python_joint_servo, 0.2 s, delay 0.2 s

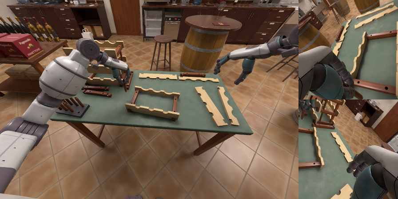R joints 119 77 -86 112 96 -58 -5, 668 -356 275, 0 0 -100, 77 64 0, 84, tips 21 5 153, 30 110 155, 6 110 154. L joints 66 43 -26 108 74 -85 -19, 703 213 169, 0 -1 -100, -53 85 0, 3, tips 22 -47 152, 30 -68 154, 6 -72 154. Torso joints 442. Base. Head 5 50. Camera 211 7 593, 64 5 -77, 8 -100 0
right.servo_j([2.079, 1.347, -1.502, 1.957, 1.675, -1.020, -0.091])
right.gripper.move(0.084)
right.move_thumb(0.021, 0.005, 0.153)
right.move_index(0.030, 0.110, 0.155)
right.move_middle(0.006, 0.110, 0.154)
left.servo_j([1.155, 0.756, -0.448, 1.878, 1.285, -1.481, -0.335])
left.gripper.move(0.003)
left.move_thumb(0.022, -0.047, 0.152)
left.move_index(0.030, -0.068, 0.154)
left.move_middle(0.006, -0.072, 0.154)
torso.move(0.442)
base.move(0.000, 0.000, 0.000)
head.move(0.084, 0.874)

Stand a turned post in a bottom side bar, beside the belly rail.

right.servo_j([2.080, 1.348, -1.501, 1.959, 1.674, -1.019, -0.089])
right.gripper.move(0.085)
left.servo_j([1.205, 0.643, -0.530, 1.806, 1.188, -1.445, -0.320])
left.gripper.move(0.000)
left.move_thumb(0.022, -0.058, 0.149)
left.move_index(0.029, -0.063, 0.152)
left.move_middle(0.006, -0.067, 0.152)
head.move(0.082, 0.873)
